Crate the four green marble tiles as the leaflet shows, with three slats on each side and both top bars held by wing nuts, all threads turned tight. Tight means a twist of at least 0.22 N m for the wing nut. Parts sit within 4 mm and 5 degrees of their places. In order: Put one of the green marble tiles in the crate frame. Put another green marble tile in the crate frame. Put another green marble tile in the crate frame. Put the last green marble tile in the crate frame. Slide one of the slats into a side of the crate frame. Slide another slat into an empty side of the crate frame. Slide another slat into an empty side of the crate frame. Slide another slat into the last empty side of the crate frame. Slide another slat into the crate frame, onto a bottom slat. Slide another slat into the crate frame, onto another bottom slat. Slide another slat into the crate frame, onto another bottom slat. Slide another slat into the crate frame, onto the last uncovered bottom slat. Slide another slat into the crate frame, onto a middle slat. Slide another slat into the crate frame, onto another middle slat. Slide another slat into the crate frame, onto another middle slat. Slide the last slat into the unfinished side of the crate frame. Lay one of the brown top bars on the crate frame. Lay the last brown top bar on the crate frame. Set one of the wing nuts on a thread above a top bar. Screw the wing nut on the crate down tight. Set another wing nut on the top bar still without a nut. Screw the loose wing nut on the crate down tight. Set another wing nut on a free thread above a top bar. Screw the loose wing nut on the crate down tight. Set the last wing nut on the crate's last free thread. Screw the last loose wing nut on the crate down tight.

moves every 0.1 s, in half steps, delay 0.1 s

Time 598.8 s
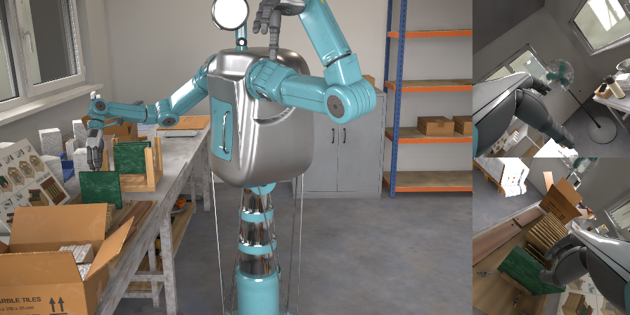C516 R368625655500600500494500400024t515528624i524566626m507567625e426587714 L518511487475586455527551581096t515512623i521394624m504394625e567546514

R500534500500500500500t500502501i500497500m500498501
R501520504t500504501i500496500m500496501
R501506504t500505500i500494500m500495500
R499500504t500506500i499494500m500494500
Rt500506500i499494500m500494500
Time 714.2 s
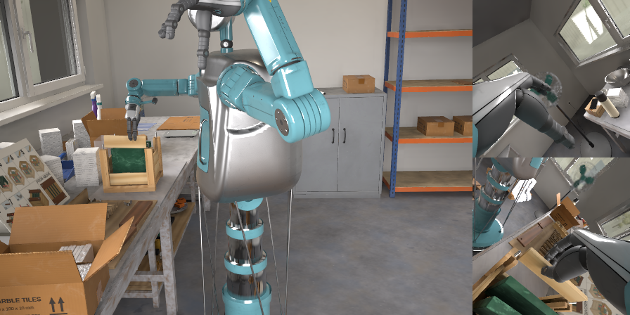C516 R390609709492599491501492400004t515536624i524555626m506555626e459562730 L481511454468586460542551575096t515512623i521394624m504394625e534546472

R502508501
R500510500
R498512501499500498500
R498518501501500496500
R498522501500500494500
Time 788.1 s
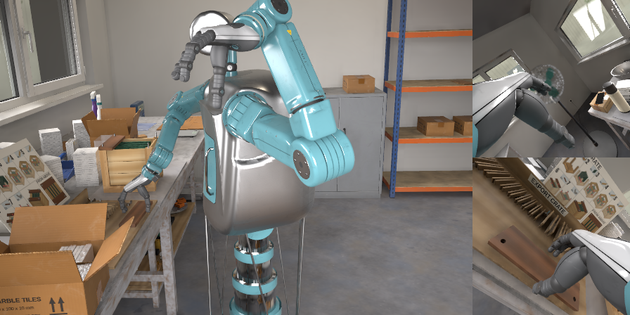C516 R404661638500600501400500509071t515504624i524590626m506589625e444577698 L489526432468586459541551575096t515512623i521394624m504394625e541561451

R500512500t500507500i500494500m500493500
Rt500511500i500490500m500490500
Rt500511500i500489500m500489500
Rt500506500i500494500m500497500
Rt501507499i499499499m500499499
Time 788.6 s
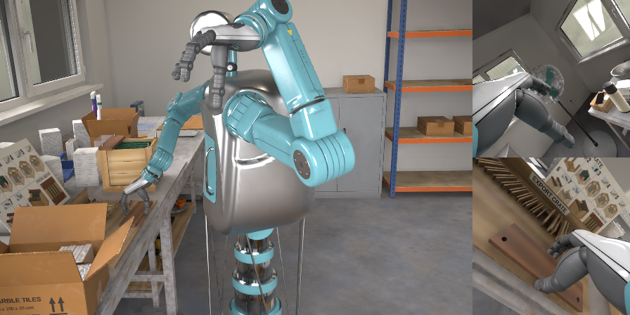C516 R404662638500600501400500509055t515510624i524580626m506581625e443577697 L489526432468586459541551575096t515512623i521394624m504394625e541561451

Rt501514498i499497499m500496498
R501500502t501519498i499493499m500493498
R501486502
R498466501t501520497i499490499m500490498
R498440501i499489499
R499422504
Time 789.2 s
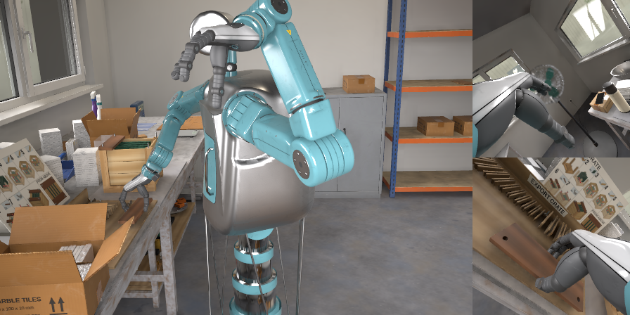C516 R404656638500600501400500509053t515513624i524580625m507580625e445575699 L489525432468586459541551575096t515512623i521394624m504394625e541561451

R491408529
R480404559500498500500
R473402579
R469404589499496498500
R466406593499496498500
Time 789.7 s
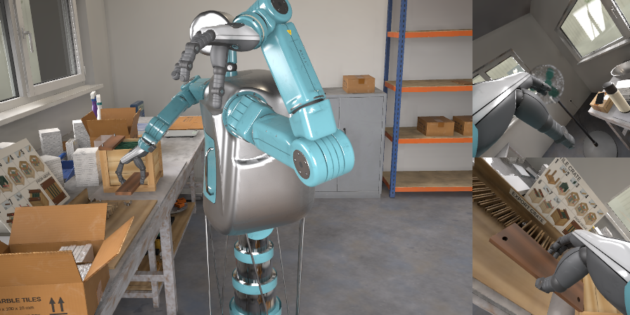C516 R399632653500600501400500507053t515512624i524580625m507580625e462559709 L489525432468586459541551575096t515512623i521394624m504394625e541561451

R467410597500496500500
R471418605500496500500e578474513
R475428612500496500500e568484507
R482448620500496500500e554486502
R490468629500496500500e550488501
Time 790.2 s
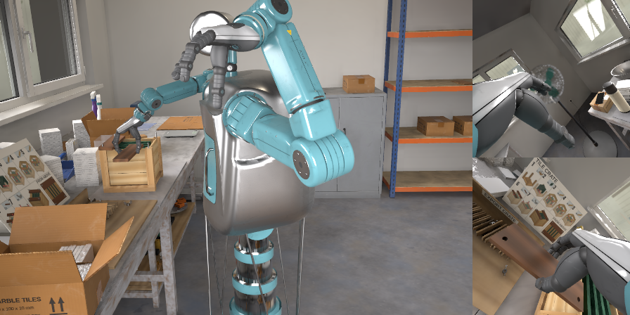C516 R392612681500600500400500504053t515512624i524580625m507580625e481552712 L489525432468586459541551575096t515512623i521394624m504394625e541561450

R502486634
R512496635502496499500
R524500632502496499500
R529500627502496501500
R532500614e518510499
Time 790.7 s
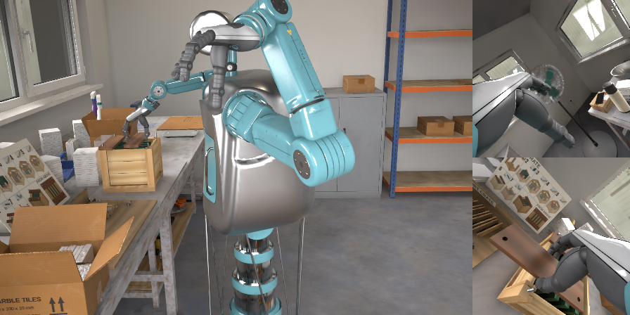C516 R395610716500600500400500501053t515512624i524580625m507580625e490550712 L489526432468586459541551575096t515512623i521394624m504394625e541561451

R529500596502496499500e510516499
R524500574
R514500554
R508500529500500500500
hold
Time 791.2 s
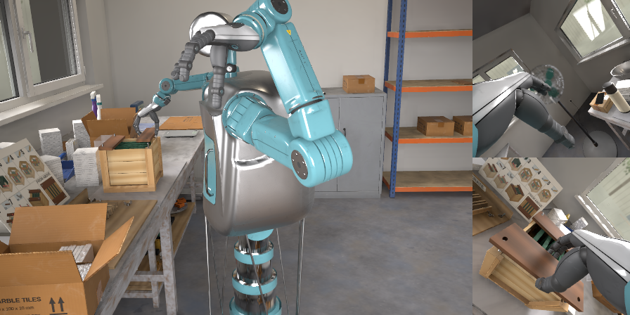C516 R400610734500600500400500499053t515512624i524580625m507580625e491553712 L489525432468586459541551575096t515512623i521394624m504394625e540561450

hold
hold
R500498500
hold
R500502500
R499504498
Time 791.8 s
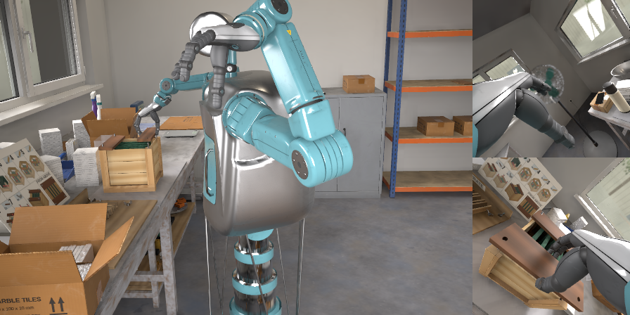C516 R401610734500600500400500499053t515512624i524580625m507580625e491553712 L489525432468586459541551575096t515512623i521394624m504394625e540561450

R499506498
R499506498
R500508500
R500508500
R500510500
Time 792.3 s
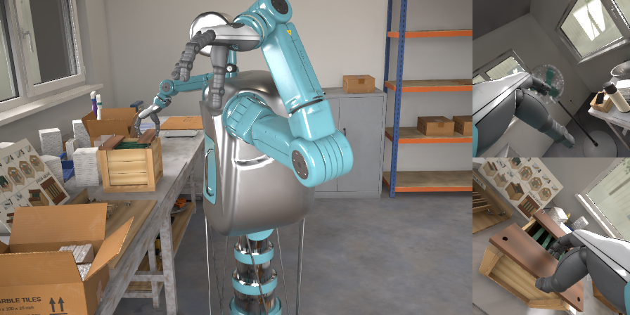C516 R400612734500600500400500499053t515512624i524580625m507580625e491553712 L489525432468586459541551575096t515512623i521394624m504394625e540561450

R500514500
R500518500
R500520500
R500518500
R500514500
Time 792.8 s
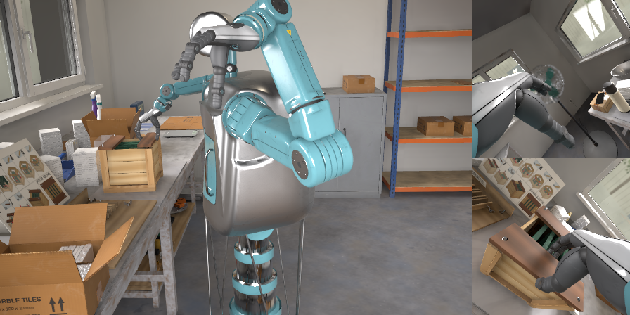C516 R400617734500600500400500499053t515512624i524580625m507580625e490554712 L489525432468586459541551575096t515512623i521394624m504394625e540561450

R500508500
hold
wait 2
R499500498t500510500i500495500m499495500
Rt501500500i500499500m500499500
R500500500t500499500i500501500m500501500
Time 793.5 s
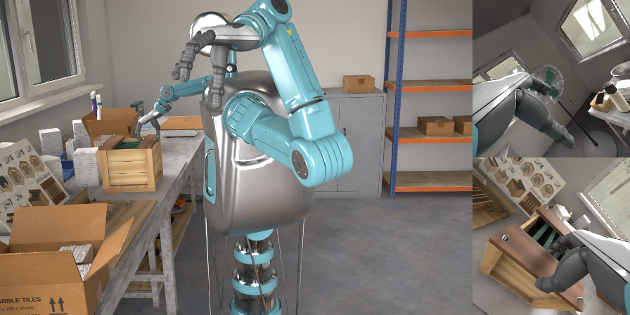C516 R400618733500600500400500499054t515512624i524580625m506580625e490554712 L489525432468586459541551575096t515512623i521394624m504394625e540561450

Rt500499500i500502500m500502500
Rt500499500i500502500m500502500
Rt500498500i500503500m500503500
Rt500495500i500506500m500506500
hold
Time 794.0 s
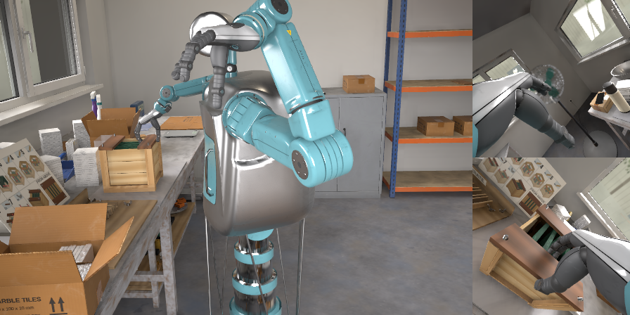C516 R400618733500600500400500499062t515508624i524585625m507585625e490554712 L489525432468586459541551575096t515512623i521394624m504394625e540561450

Rt500497500
hold
R500492500
R500480500
R500468500
R502460499
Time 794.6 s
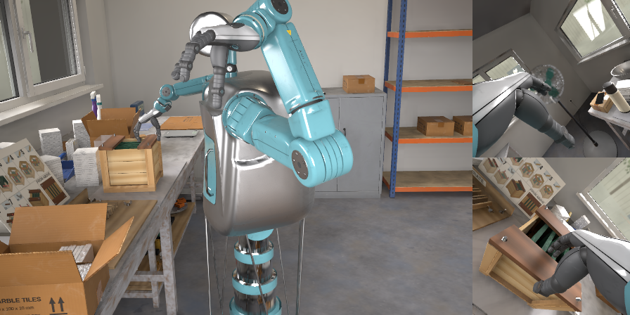C516 R400615733500600500400500499068t515505624i524588625m507588625e491553712 L489525432468586459541551575096t515512623i521394624m504394625e540561450

R500464500
hold
R500496500
hold
hold
Ri499501500m500499500
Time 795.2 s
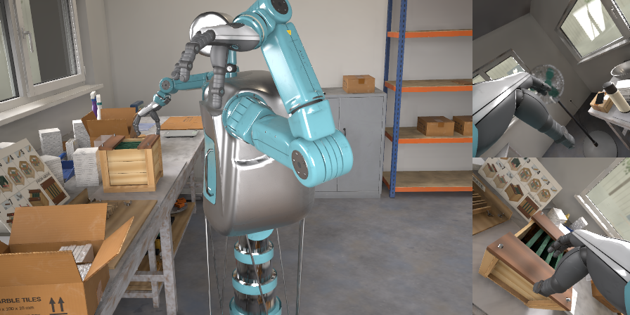C516 R400609733500600500400500499068t515505624i524588625m507588625e491552712 L489525432468586459541551575096t515512623i521394624m504394625e540561450

Rt500496501i498506501m499489498
Rt500490500i495512500m498467481
Rt500486499i493514499m499461463
Rt500488498i494510498m501473458
Rm501488474
hold
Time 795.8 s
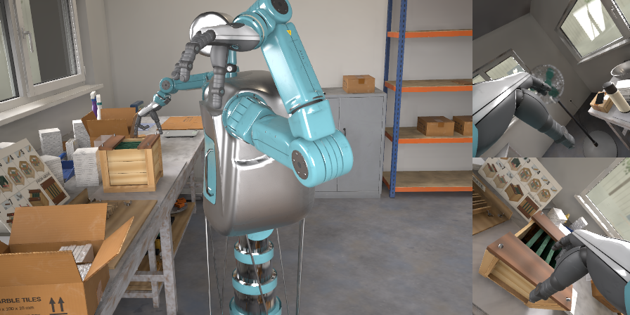C516 R400609733500600500400500499070t515490624i516605624m506546583e491552712 L489525432468586459541551575096t515512623i521394624m504394625e540561450

Rm500499494
hold
R494500491500494500500t500510501i499495501
R481500474500486500500t500516501i499490501
R465500451500478500500t500515501i500487501
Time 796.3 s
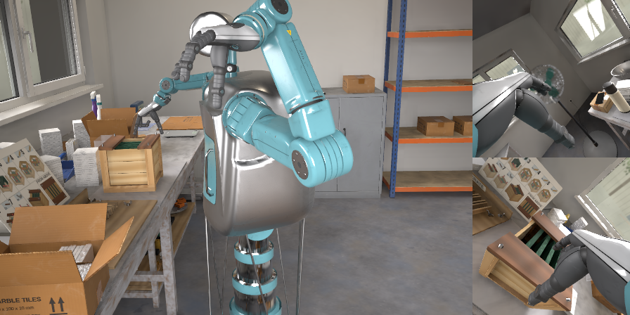C516 R400609732500600500400500497064t515494624i515602625m506544575e490553712 L489525432468586459541551575096t515512623i521394624m504394625e540561450

R449500433500470500500t500512500i500487500
R437500417500460500500t500513500i500487500
R427500403500452500500t500514500i500487500
R420504393502448499500t500512500i500487500
R419512389505448503500t500510500i500488500
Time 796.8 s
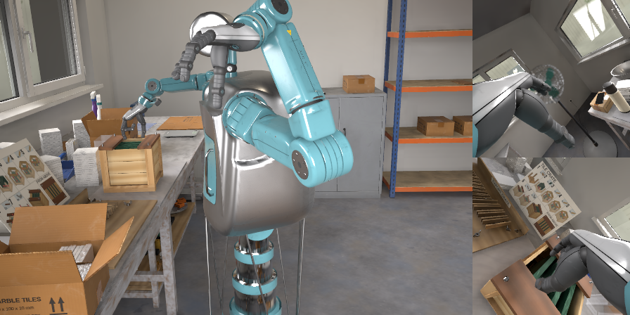C516 R384610712500600501407500464031t515516624i515580625m506544575e473555712 L489525432468586459541551575096t515512623i521394624m504394625e540561450

R422526390510446506500t500508500i500488500
R427546395513446511500t500508500i500488500
R433566402514446513500t500510500i500490500e416514470
R438580406512446515500t501504499i501496499m500500499
R443590416513446517500t500501500i500498500
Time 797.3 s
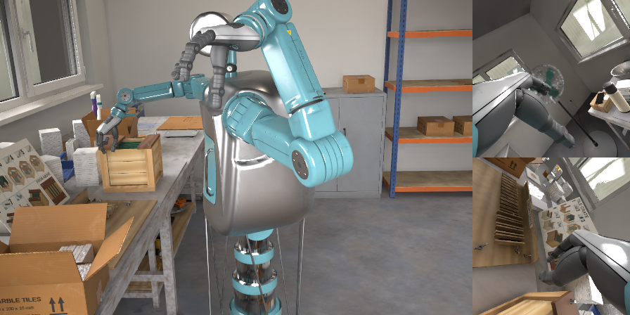C516 R365621685490599509435500424009t515530625i515563625m506544575e450560705 L489525432468586459541551575096t515512623i521394624m504394625e541561451

R451602424511446518500t500499500i500499500
R465602445509450518500t501507498i501493498m500500499
R483600473506456517500t500502500i500499500m500500501
R498588494504468514500t500502500i500498500m500500501
R502572501502482508500t501507498i501493498m500500498
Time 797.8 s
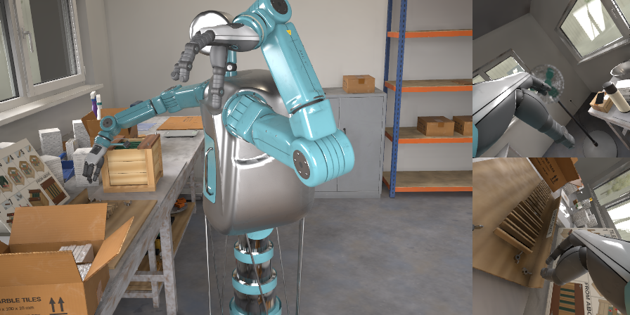C516 R355646671472596508473500404004t516533624i516559625m506544574e436573694 L489526432468586459541551575096t515512623i521394624m504394625e541561451

R501546502t500501500i499500500m501500500
R500520500t499498501i499504501m500500501
hold
hold
hold
